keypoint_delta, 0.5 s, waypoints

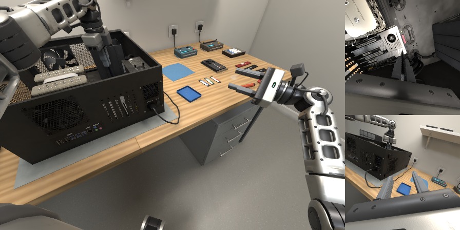R 213 244 409, -83 0 55, 47 -51 72, 50. L -278 257 561, -1 100 6, 6 -6 100, 8. Camera 410, 0 71 70, 100 0 0

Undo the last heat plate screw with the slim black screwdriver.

R499500500499501501499501501 L499502498487501487516499512
